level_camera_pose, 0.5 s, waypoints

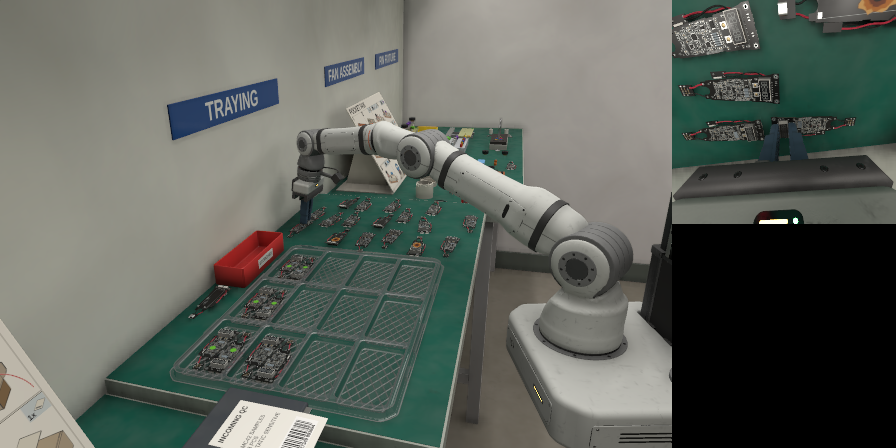R -106 514 1413, -14 99 5, -37 0 -93, 12. Base. Camera 1410, -1 35 94, 100 3 0
R474629603486599505463500407012 B500500500

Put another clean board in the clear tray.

R474622601485599506462500407009 B500500499
